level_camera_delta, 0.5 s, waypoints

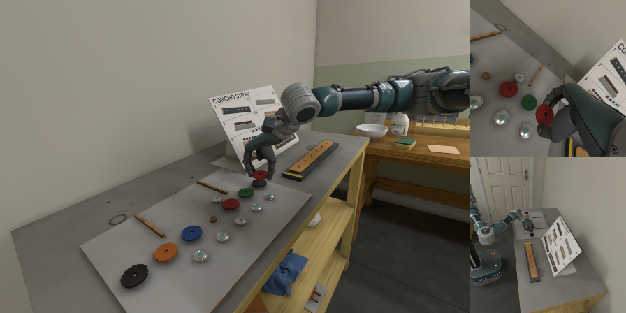R 48 278 549, -1 100 1, -76 -1 65, 40, tips 15 17 124, 24 72 126, 6 72 125, -10 43 56, -22 42 51. Base. Camera 352, -3 37 93, 100 9 0

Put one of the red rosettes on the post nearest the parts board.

R607503593499500500485t501513498i499493499m500495499r500500500l500500500
